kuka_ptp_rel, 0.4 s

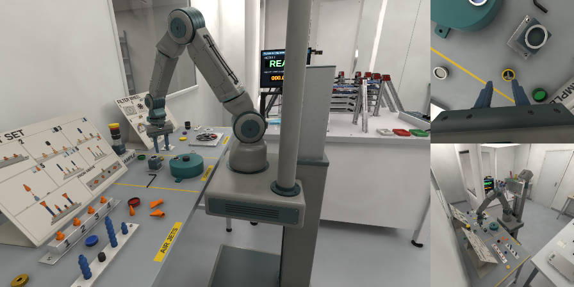R joints -16 26 -31 122 21 37 18, 468 -71 51, 0 -1 -100, 73 69 -1, 37. Torso joints 512. Base. Camera -36 757 420, 26 -90 -35, -96 -26 -5

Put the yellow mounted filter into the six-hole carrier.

PTP_REL {A1 -0.98, A2 1.22, A3 0.80, A4 -0.80, A5 0.59, A6 -0.36, A7 1.41}
